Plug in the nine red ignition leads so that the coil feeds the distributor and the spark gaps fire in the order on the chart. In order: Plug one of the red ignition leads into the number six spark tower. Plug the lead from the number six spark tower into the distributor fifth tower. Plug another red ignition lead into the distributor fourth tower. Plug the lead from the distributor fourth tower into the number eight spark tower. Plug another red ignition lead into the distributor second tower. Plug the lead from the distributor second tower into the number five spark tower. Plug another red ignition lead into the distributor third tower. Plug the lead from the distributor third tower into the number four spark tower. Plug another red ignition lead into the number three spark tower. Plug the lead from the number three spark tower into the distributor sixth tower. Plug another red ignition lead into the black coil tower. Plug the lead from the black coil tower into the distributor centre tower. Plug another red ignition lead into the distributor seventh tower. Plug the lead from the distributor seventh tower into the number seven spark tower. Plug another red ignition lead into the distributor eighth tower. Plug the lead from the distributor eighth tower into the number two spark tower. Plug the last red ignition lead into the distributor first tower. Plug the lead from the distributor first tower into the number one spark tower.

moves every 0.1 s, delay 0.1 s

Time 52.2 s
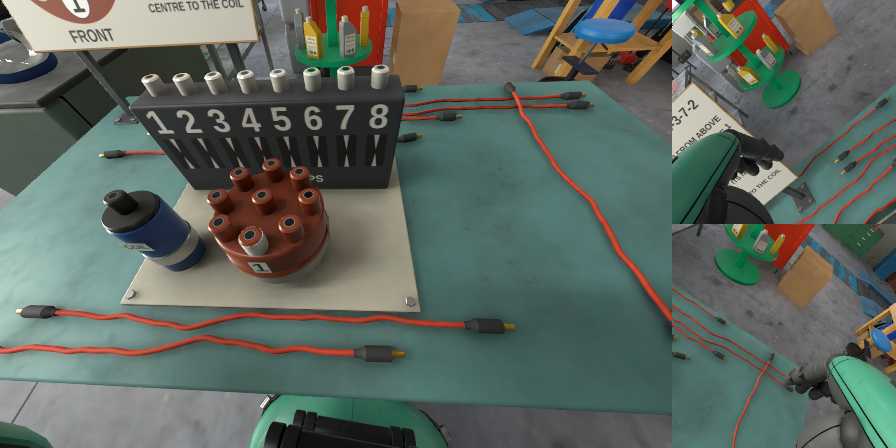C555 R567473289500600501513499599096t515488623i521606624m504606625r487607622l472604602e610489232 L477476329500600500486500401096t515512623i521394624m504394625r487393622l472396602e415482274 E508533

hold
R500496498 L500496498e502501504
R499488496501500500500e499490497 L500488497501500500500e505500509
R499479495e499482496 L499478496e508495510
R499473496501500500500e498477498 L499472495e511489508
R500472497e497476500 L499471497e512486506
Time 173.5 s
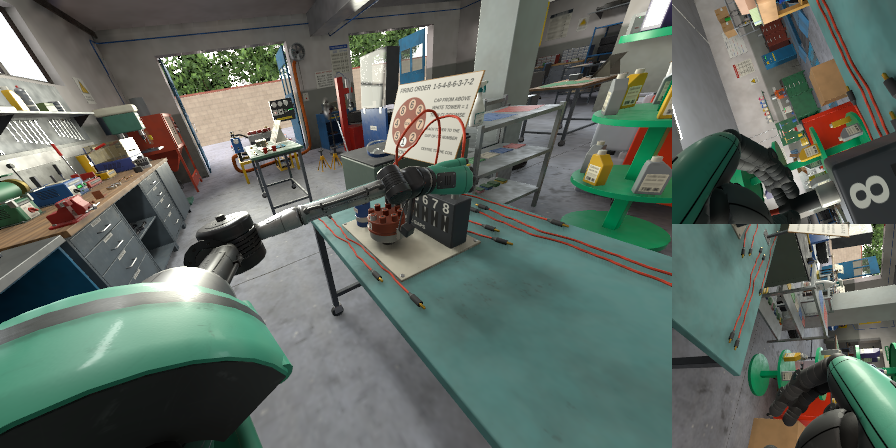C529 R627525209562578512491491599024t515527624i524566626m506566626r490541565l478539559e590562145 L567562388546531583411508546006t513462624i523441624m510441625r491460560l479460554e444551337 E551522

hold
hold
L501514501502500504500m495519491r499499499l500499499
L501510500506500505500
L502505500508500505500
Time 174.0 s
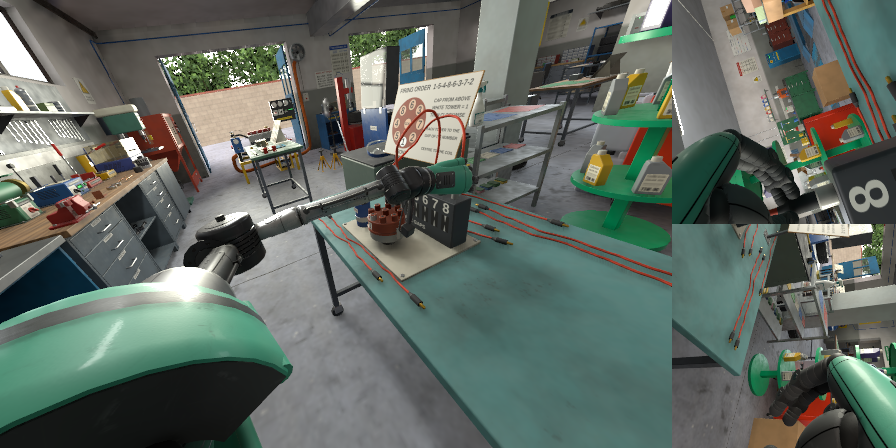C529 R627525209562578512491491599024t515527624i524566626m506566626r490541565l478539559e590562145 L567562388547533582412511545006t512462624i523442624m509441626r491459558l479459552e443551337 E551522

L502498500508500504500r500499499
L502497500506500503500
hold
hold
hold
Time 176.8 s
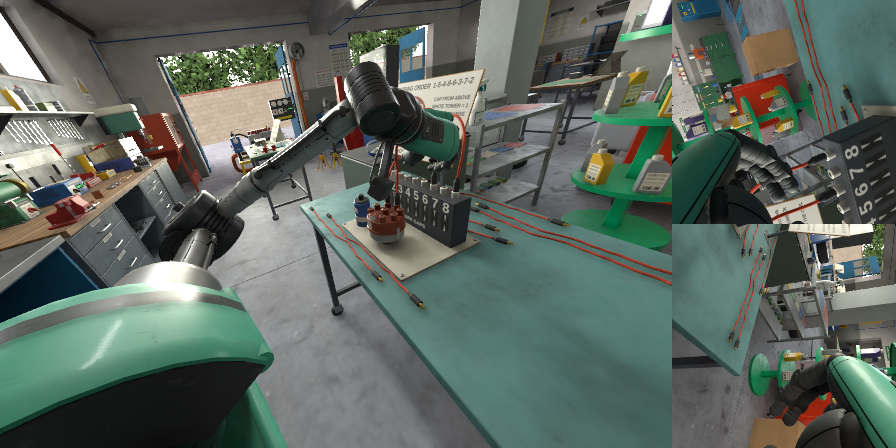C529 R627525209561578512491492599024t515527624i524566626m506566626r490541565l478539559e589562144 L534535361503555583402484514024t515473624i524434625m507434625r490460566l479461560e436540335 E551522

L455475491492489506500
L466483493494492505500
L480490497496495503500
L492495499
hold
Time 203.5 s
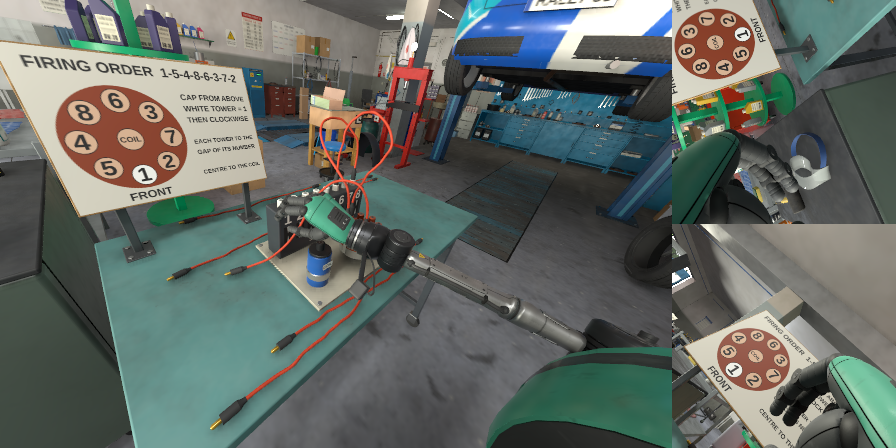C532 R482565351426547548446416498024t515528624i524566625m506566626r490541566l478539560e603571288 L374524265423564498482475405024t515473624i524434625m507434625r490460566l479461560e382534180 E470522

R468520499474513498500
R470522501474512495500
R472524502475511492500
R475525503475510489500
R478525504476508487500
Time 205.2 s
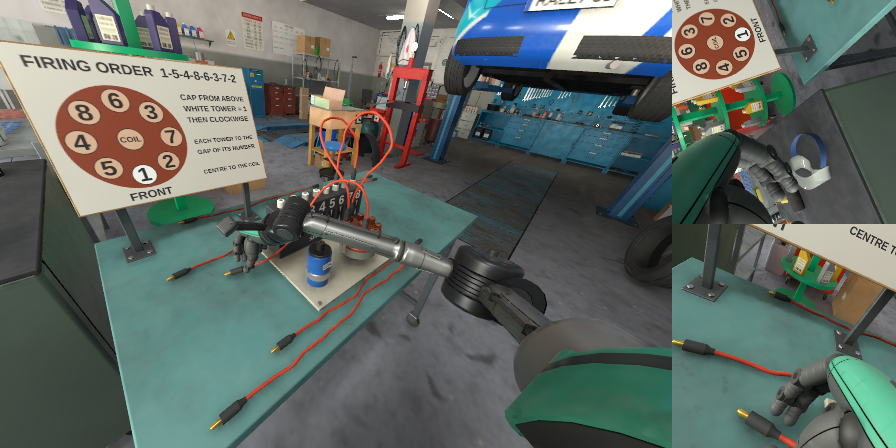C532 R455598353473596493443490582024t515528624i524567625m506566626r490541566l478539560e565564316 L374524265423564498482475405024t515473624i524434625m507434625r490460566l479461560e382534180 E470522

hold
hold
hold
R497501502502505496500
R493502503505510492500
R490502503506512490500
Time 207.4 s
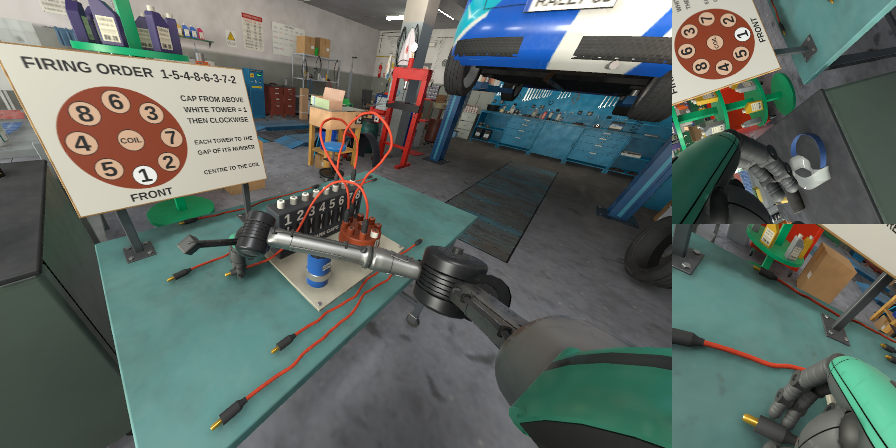C532 R451605355487599505457490590016t515532624i524563625m506561626r490541566l478539560e553565317 L374524265424564498482475405024t515473624i524434625m507434625r490460566l479461560e382534180 E470522

Rt500502500i500495500m500494499
R500501500t500499500i500497500m500499499
R500502500t501511497i499496499m500495497l500500499
Rt502521493i498493497m499491495r500500497l501500497
R500503499t503528489i498489495m499487494
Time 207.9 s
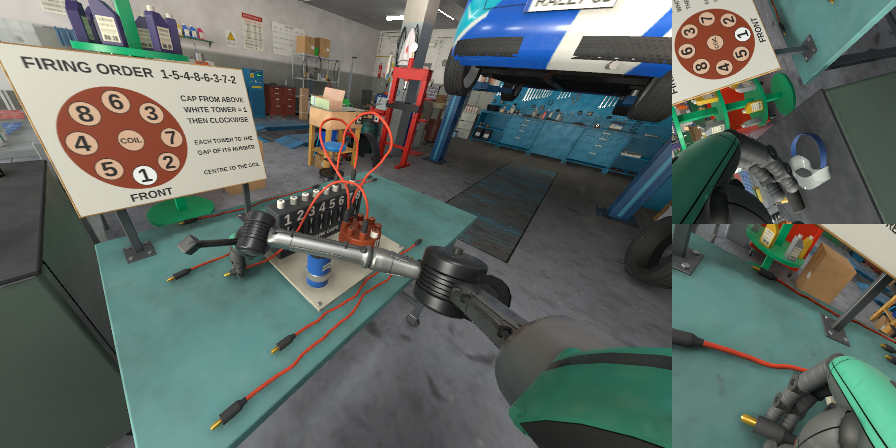C532 R451605355487599505457490590011t515532625i524559626m507558626r490541566l478539559e553565317 L374524265423564498482475405024t515473624i524434625m507434625r490460566l479461560e382534180 E470522

Rt503526489r500500497
Ri498488495m499487494r500500497l501501497
Rt503524490
Ri497487495r500500497
Rr500500497l500500498
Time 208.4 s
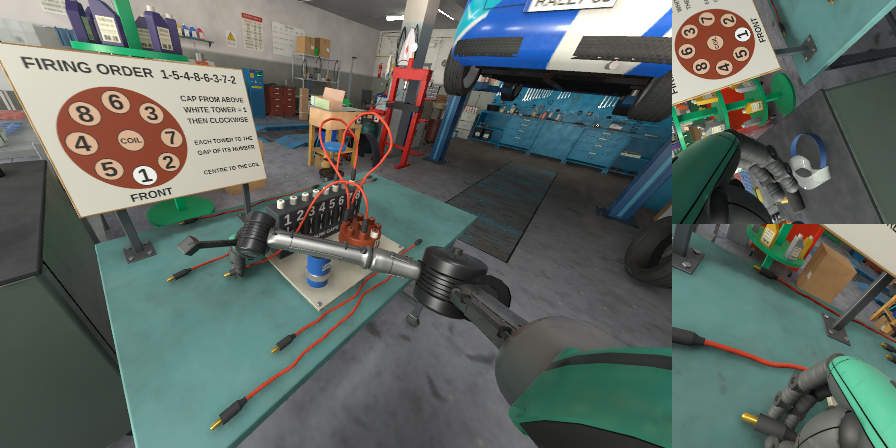C532 R451605355487599505457490590008t515536624i524560625m506557625r490540561l479540555e553566317 L374524265423564498482475405024t515473624i524434625m507434625r490460566l479461560e382534180 E470522

hold
Rr500501497l500500498
R500500500t502518494i498490497m500490496r500501499
Rt501506498i499497499m500497499r500500501l500500501
Rt500499500i500501500m500501500
Rt500499500i500501500
Rt500499500i500502500m500502500
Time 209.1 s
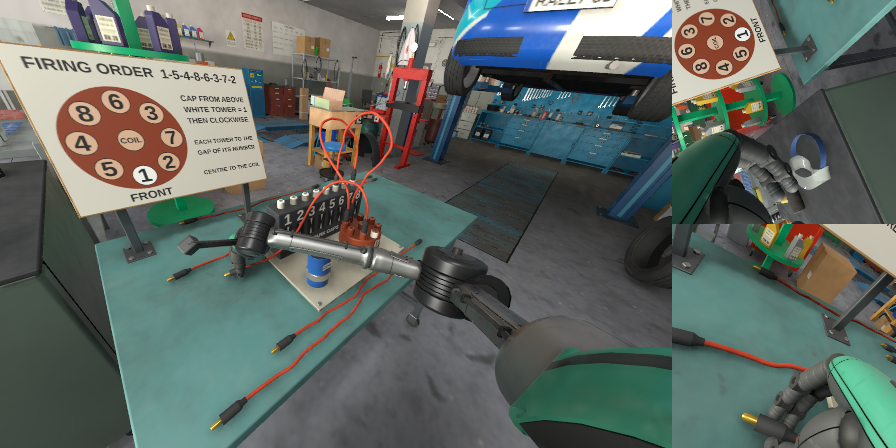C532 R451605355487599505457490590011t515534624i524561625m506559626r491541559l479540553e553566317 L374524265423564498482475405024t515473624i524434625m507434625r490460566l479461560e382534180 E470522

Rt500498500i500502500m500502500
hold
Rt500497500m500501499
hold
Rt500497500i500498500
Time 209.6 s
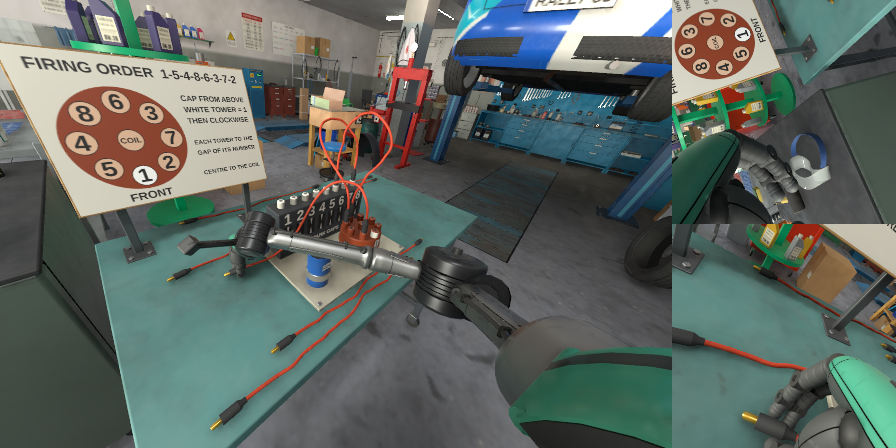C532 R451605355487599505457490590014t515533624i524563625m506561626r491541559l479540554e553566317 L374524265423564498482475405024t515473624i524434625m507434625r490460566l479461560e382534180 E470522

Rt500500501i500497500m500497500r500500507l500499506
Rt500502501i500495500m500495500
Ri500495500
Rt500499500i500499500m500499500
Rt501509497i499495498m500496498r499500499l500500499
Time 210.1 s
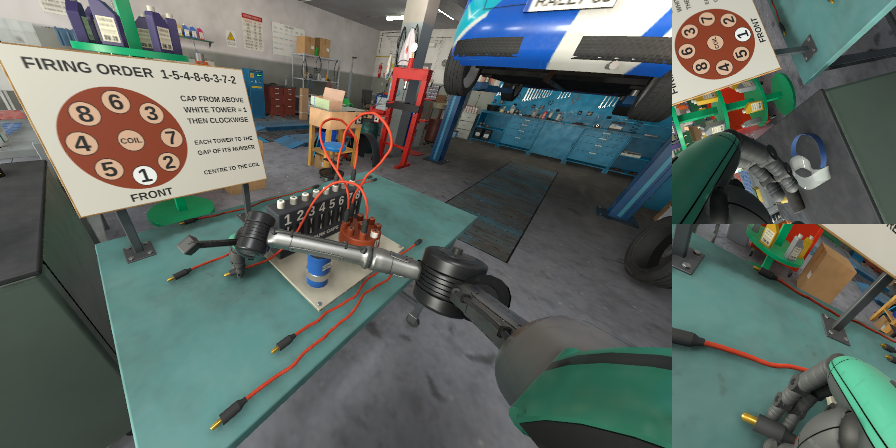C532 R451605355487599505457490590011t515533625i524560626m506558626r491540566l479539559e553566317 L374524265423564498482475405024t515473624i524434625m507434625r490460566l479461560e382534180 E470522

Rt502519493i498491496m500492495r500500497l501500497
Rt503526490i498488495m499489494
Rt502524490r500500497l501501497
Ri498488496m499489495r500500497l501501497
Ri497487495
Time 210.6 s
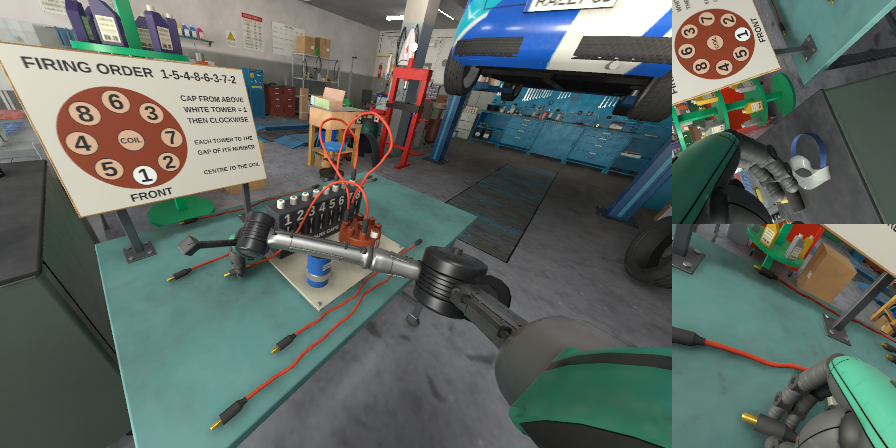C532 R451605355487599505457490590008t515536623i524560625m506557625r490540562l479539556e553566317 L374524265424564498482475405024t515473624i524434625m507434625r490460566l479461560e382534180 E470522

Rt502519493i498489496m500491496r500500497l500500498
Rt501511496i499492497m500494497
Rt500504499i500497499m500498499r499500500l500500501
Rt500499500i500501500m499500500r500500502
Ri500502500m499501500
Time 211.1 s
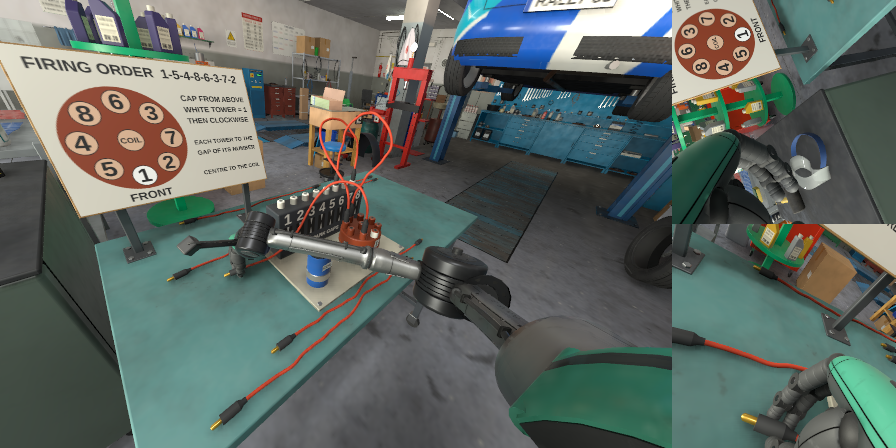C532 R451605355487599505457490590010t515535624i524560625m506558625r490540560l479540554e553566317 L374524265423564498482475405024t515473624i524434625m507434625r490460566l479461560e382534180 E470522

Rt500499500i500502500m500502500
Rt500498500i500502500m500502500
Rt500494500i500505500m500507500r500500501
Rt500492501i499504500m500506500r500500502l500500502
Rt500492501l500499502
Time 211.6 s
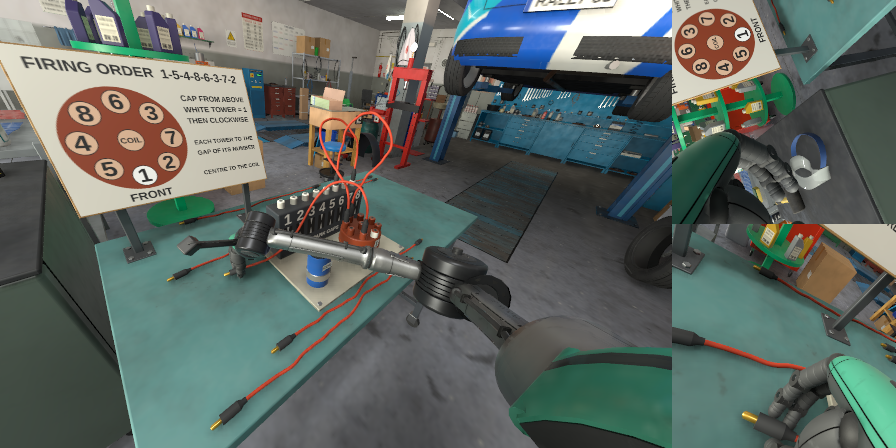C532 R451605355487599505457490590015t515533623i524564625m506562625r491540561l479540555e553566317 L374524265423564498482475405024t515473624i524434625m507434625r490460566l479461560e382534180 E470522

Rt500493501r500500502l500499503
Rt500494501r499500502l500500502
Rt500494501l500500502
Rr500500502
hold
Rr500500501
Rt500501500i500498500m500499500
R499499499501499498500t500503499m500498499
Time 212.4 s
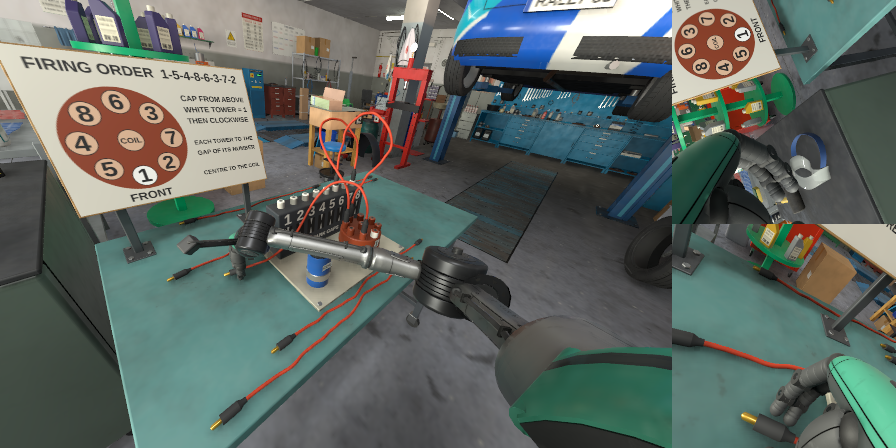C532 R451605355487599505457490590026t515526624i524567625m506566625r490540566l478539559e553565317 L374524265423564498482475405024t515473624i524434625m507434625r490460566l479461560e382534180 E470522

R497498498502499496500t501509498i500496499m500496498r500500498l500500498
R497497499502499497500t501517496i499493498m500492497r500500497l501500497
Rt502523492i499489496m500490496r500500497
Rt499494502i500503501m500503502r500500502l500500502
Rt499500500i500498500m500499500r500500502l500500502
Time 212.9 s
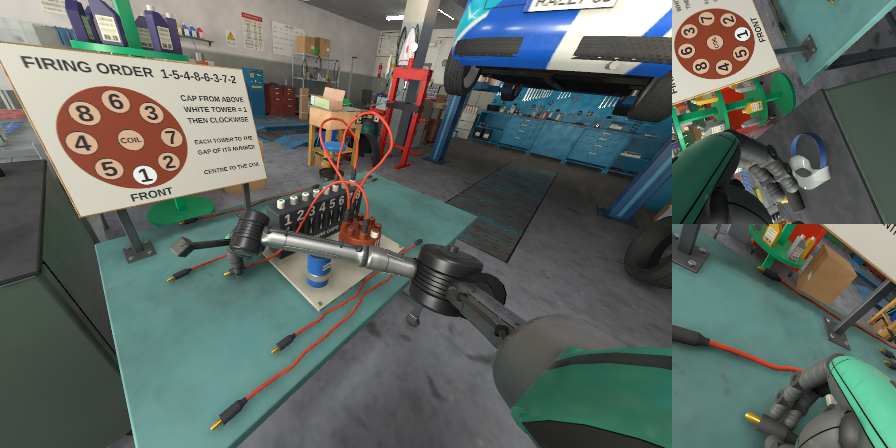C532 R450604354491599506456490589011t516536622i523562624m506561623r490540563l479539557e551565317 L374524265424564498482475405024t515473624i524434625m507434625r490460566l479461560e382534180 E470522

Rt500510497i499494498m500494498r500501499l500501499
Rt502522492i498488497m500489496r500500497
Rr500500497
Ri499489497r500500497l501501498
Rt502519493i499488496m499489496l501501498
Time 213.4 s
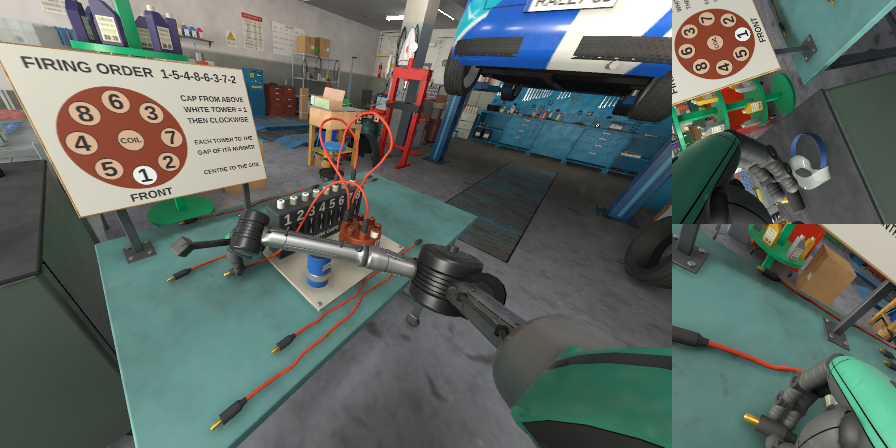C532 R450604354491599506456490589010t516536623i523561625m506561624r490540562l479540556e551565317 L374524265424564498482475405024t515473624i524434625m507434625r490460566l479461560e382534180 E470522

Rm499489495r500500497l501501498
R500498499t502520492r500501497l500500498
R500486500501499498500
R500471501503498497500r500501497l500500498
R503454506508497493500
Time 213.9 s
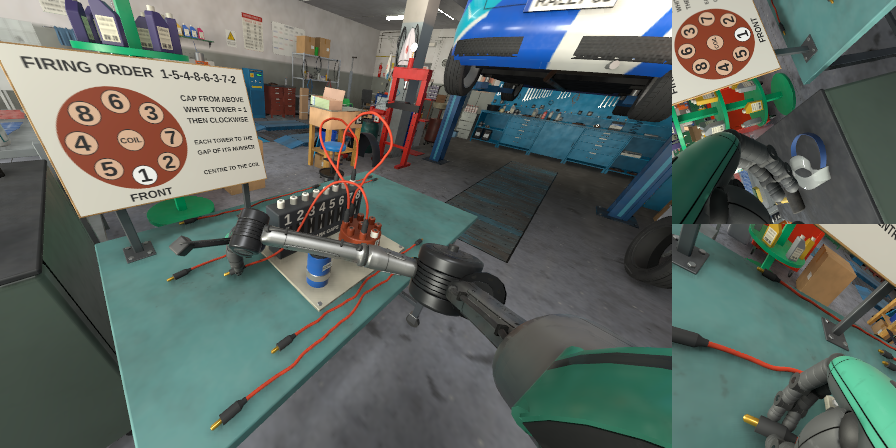C532 R450602354491599507455490589009t515536623i524560625m506560624r490541558l479541553e551564317 L374524265424564498482475405024t515473624i524434625m507434625r490460566l479461560e382534180 E470522

R507444510512495489500e494470508
R511439515516493486500r499501499l500501499e495465508
R515441519518493483500e498467506
R519447521519494482500e500470505
R521452523520494481500
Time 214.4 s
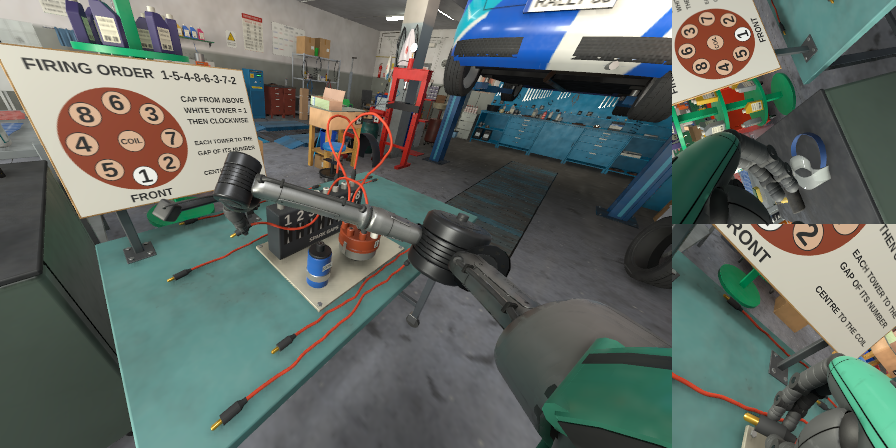C532 R455574361510595530444481581009t516536623i524560625m506560624r490542556l478542551e548550321 L374524265423564498482475405024t515473624i524434625m507434625r490460566l479461560e382534180 E470522

R524459525519494480500
R526464526518495479500
R529474528517496479500
R532484530517497478500
R537496534515498477500e521493498
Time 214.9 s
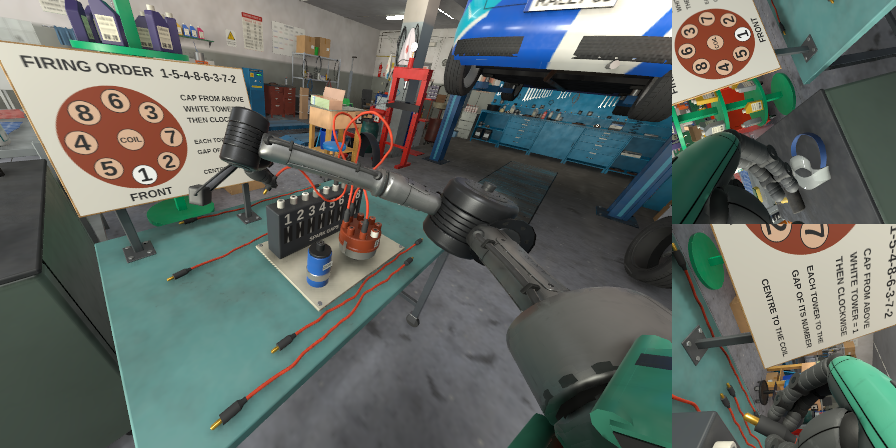C532 R468553374534574558430479568009t516536623i524560625m506560624r490542556l478542551e553538322 L374524265423564498482475405024t515473624i524434625m507434625r490460566l479461560e382534180 E470522

R542504537514498477500e523496498
R546509540512499479500e526500497
R546512539510500482500e526504496
R537509531507499488500
R525508519504499492500
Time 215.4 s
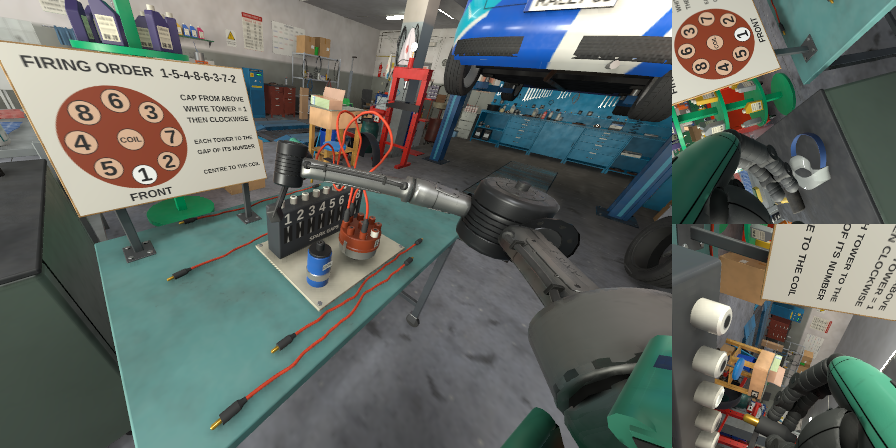C532 R490552394555539574422492563009t516536623i524560625m506560624r490542556l478542551e565537320 L374524265424564498482475405024t515473624i524434625m507434625r490460566l479461560e382534180 E470522

R513504509502499496500
hold
hold
hold
hold
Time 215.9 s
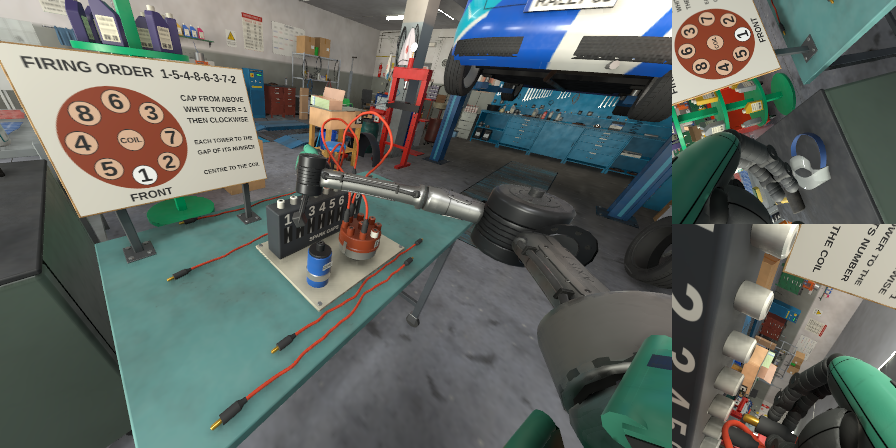C532 R499554401558529576421497561009t515536623i524560625m506560624r490542556l478542551e569538319 L374524265424564498482475405024t515473624i524434625m507434625r490460566l479461560e382534180 E470522

hold
hold
hold
R500504500502501499500
R500508500503501499500
R500510500
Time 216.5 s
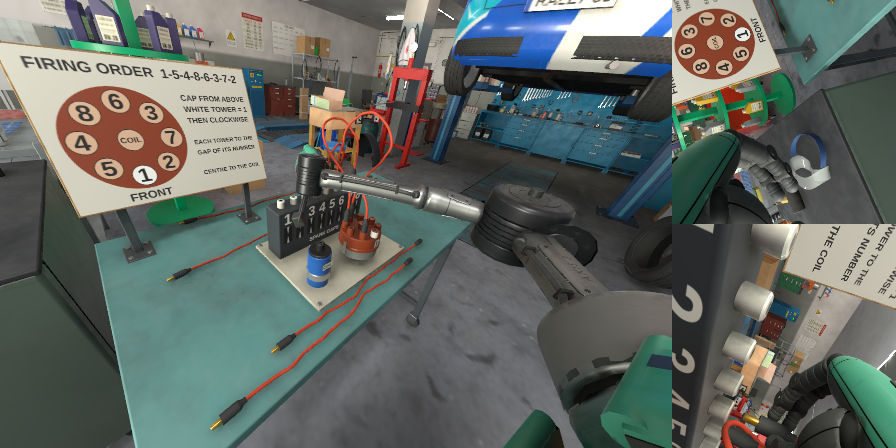C532 R499555401558528576421497562009t515536623i524560625m506560624r490542556l478542551e569538319 L374524265423564498482475405024t515473625i524434625m507434625r490460566l479461560e382534180 E470522

R501507500
R501506500
R501505500
hold
hold
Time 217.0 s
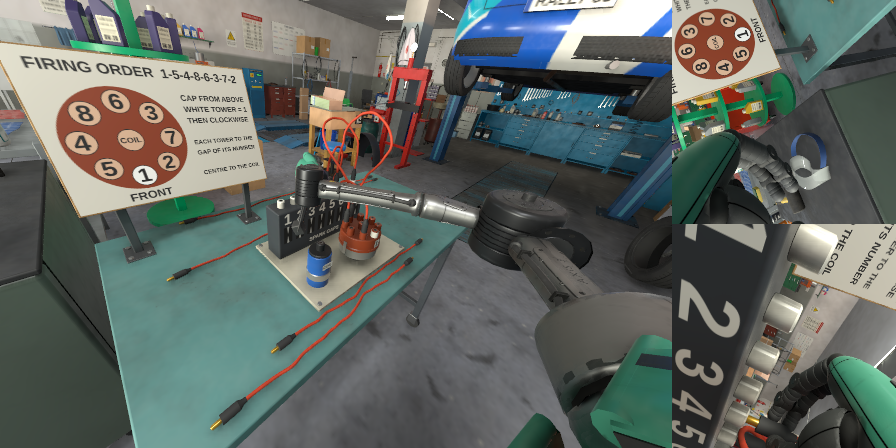C532 R499559401559526576421496562009t515536623i524560625m506560624r490542556l478542551e569540320 L374524265423564498482475405024t515473624i524434625m507434625r490460566l479461560e382534180 E470522

hold
R501504500500500501500t505529486i497483493m499484492r500501500
R501506500499500502500t505531484i497482492m499483491
R502508500499500504500t506533484i497481492m500482491
R502509501499500505500
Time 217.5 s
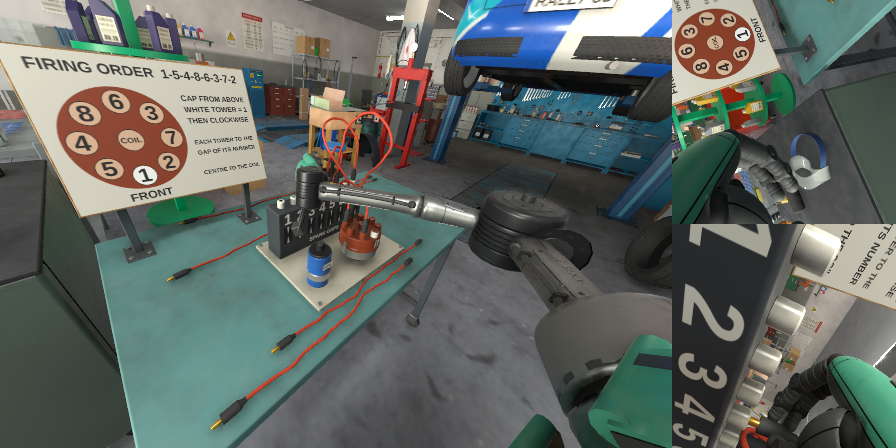C532 R499559401558527577421495562008t514536623i524559625m505560624r490543556l478542551e569541320 L374524265424564498482475405024t515473624i524434625m507434625r490460566l479461560e382534181 E470522

R503509501499500506500
R503512500498500506500
R504514500497500505500
R504515501497500504500t508534483i495484493
R504512502498501503500m494481490
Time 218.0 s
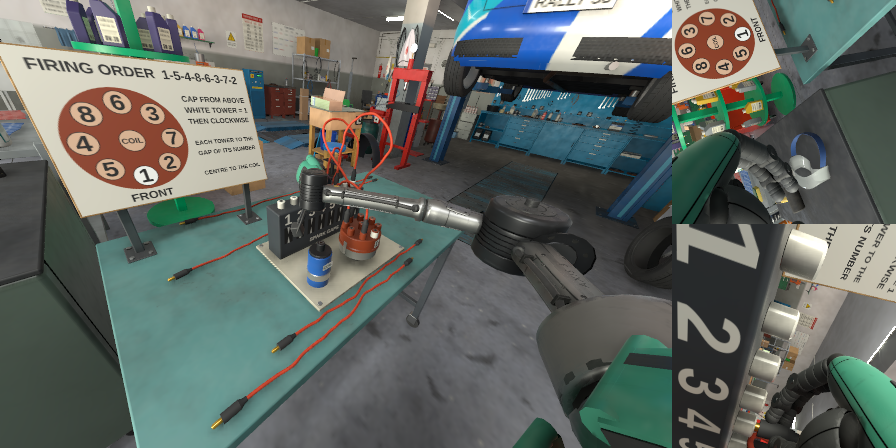C532 R499561402554533577422487561007t513536623i525556624m511560625r490543556l478542551e571542319 L374524265424564498482476405024t515473624i524434625m507434625r490460566l479461560e382534181 E470522

hold
Rt511533483
hold
R504508502499501499500t514533482i497486494m499480489
R503506502499501495500
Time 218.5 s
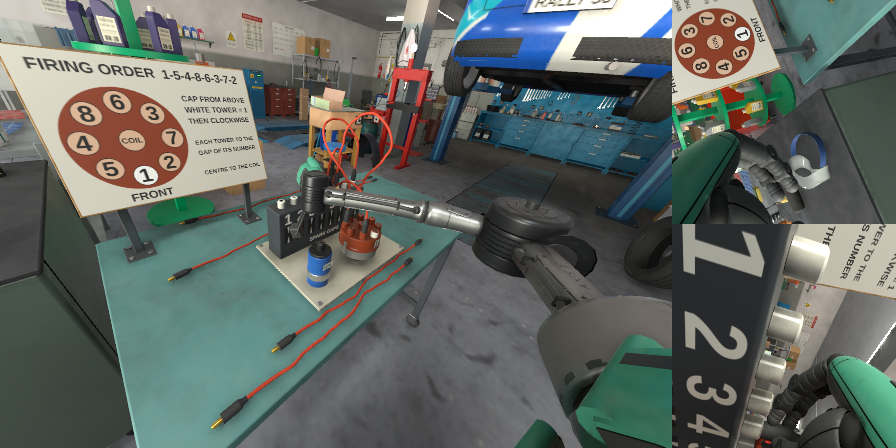C532 R499562401554535577422485561007t510537623i524556624m506561625r490543556l478542551e571543319 L374524265424564498482476405024t515473624i524434625m507434625r490460566l479461560e382534181 E470522

R502504502499500492500
R501502502500500490500
R501501502501501490500t513533483m496479489e494495502
R501500502501501493500
hold
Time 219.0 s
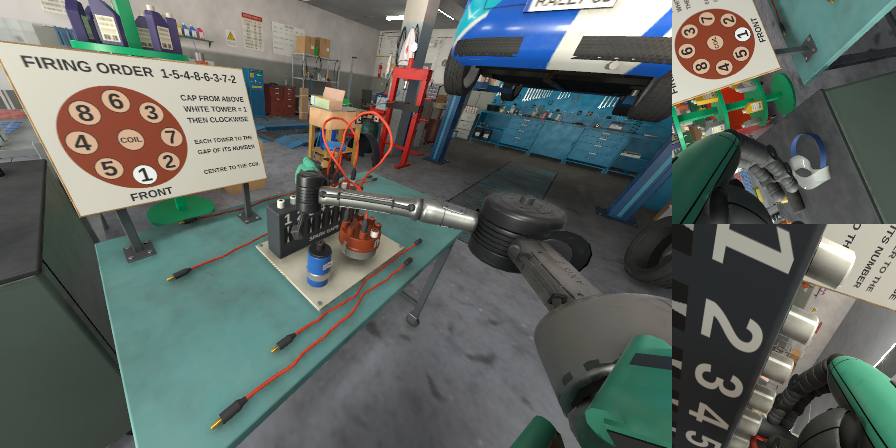C532 R499561401558527577421495562007t515536623i524556624m510559625r490543556l478542551e569541319 L374524265424564498482476405024t515473624i524434625m507434625r490460566l479461560e382534181 E470522

hold
hold
Rt510533483i497487494
R502500502t509528487i497490496m495482490
Rt508522491i498492497m495485491l500500501
Rt507516494i499495499m495487493r500499501l501499501
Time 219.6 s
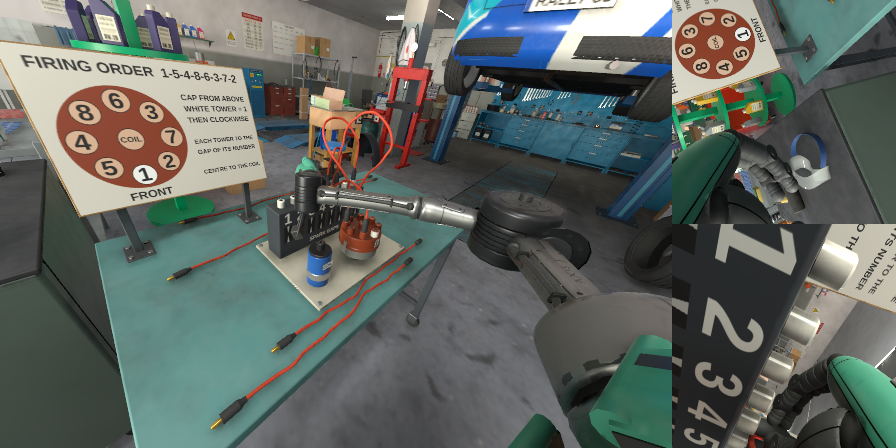C532 R499561401559526577421496562005t518537623i523556624m511559625r490543556l478542551e568541320 L374524264424564498482476405024t515473624i524434625m507434625r490460566l479461560e382534181 E470522

Rt504511497i500498500m495490495r500499502l501499502
Rt502506498i500501500m497495497r500499503l501499502
Rt500503499i500502500m498497498r500499503l500499503
R501500500500500500500r500499503
Rt500504499r500499503l500499502
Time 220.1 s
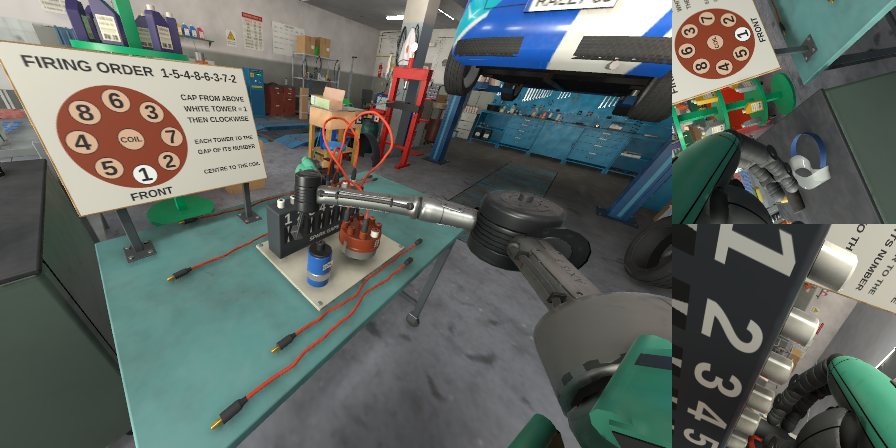C532 R499561401559526577421496562008t518536623i523557624m506560625r490542559l479540554e568541320 L374524264424564498482476405024t515473624i524434625m507434625r490460566l479461560e382534181 E470522

Rt500504499l501500502
hold
R500500500t500504499
Rt499504499
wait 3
Rt500502499m500498499
Rt500499500m500501500
Ri500501500
Rt500498500i500502500m500502500
Rt500498500i500503500m500502500
Rt500498500m500502500
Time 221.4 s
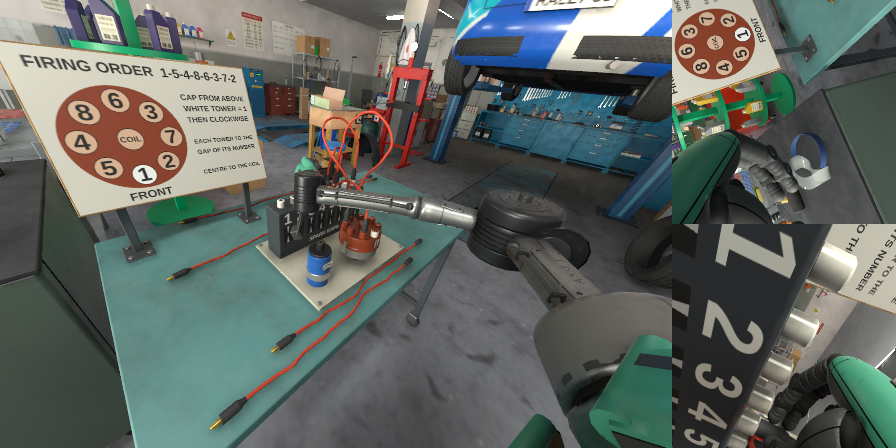C532 R498561400559526577421496562011t517534624i523559624m506561625r490541562l479540557e568541320 L374524264423564498482475405024t515473624i524434625m507434625r490460566l479461560e382534180 E470522

Rt500498500
Rt500498500i500501500m500501500r500500501
R496497494499500501500t499497500i500502500r500500502l500500502
R490493485t499497501i500503501m501501500
R478488473497499503500r500500502
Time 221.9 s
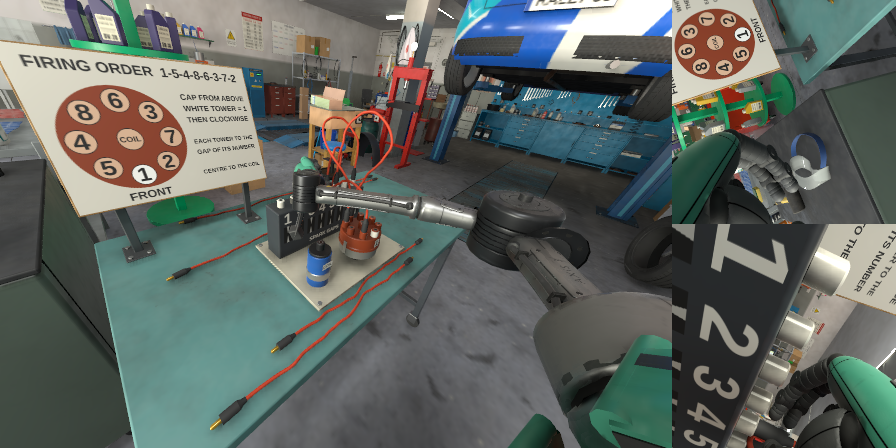C532 R498561400559527576421496562017t516531624i523562624m506564625r490541563l479540557e568541319 L374524264423564498482475405024t515473624i524434625m507434625r490460566l479461560e382534180 E470522

R466484461494498506500t499498501i500503501m500502501r500500502l500499501
R457485456491497510500t499498500m500502500e478492504
R453488457487496514500m500502500e474492504
R451494462484495516500e473497503
R452503468481495517500e474503502
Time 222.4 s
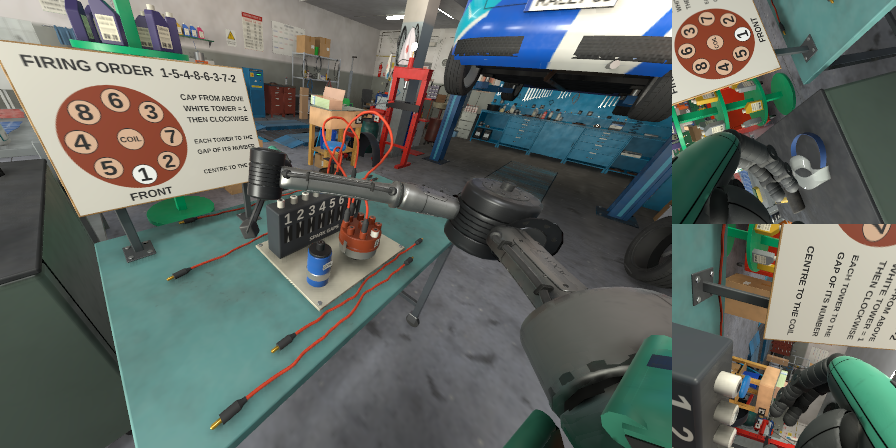C532 R479555381550544575419492559023t515528624i523565625m506566625r490541566l478539559e559538321 L374524264423564498482475405024t515473624i524434625m507434625r490460566l479461560e382534181 E470522

R455510474479495518500e476506501
R457516478478496518500e479510500
R459519481478496517500e481512499
R461523483478497517500
R463526485478498517500
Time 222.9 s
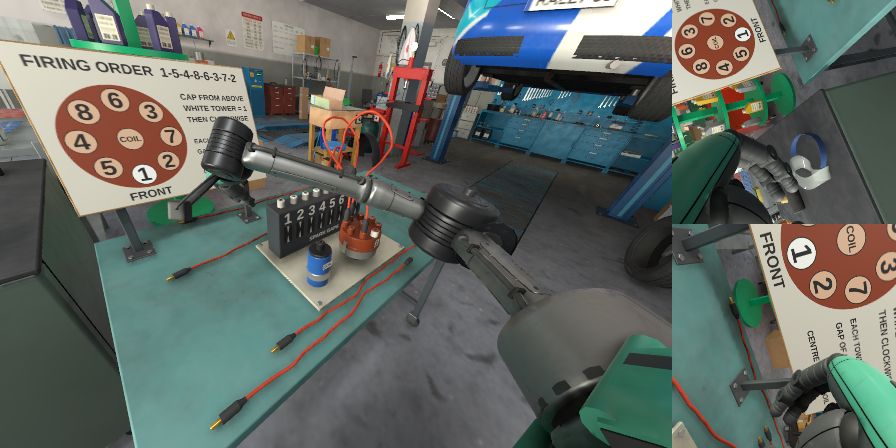C532 R452564365521584550418488555024t515527624i523566625m506566625r490541566l478539559e546541322 L374524264423564498482475405024t515473624i524434625m507434625r490460566l479461560e382534181 E470522

R465529486478498517500
R467531486478498516500
R469535487478499516500
R472540488477500516500
R475545488477501516500e493528492
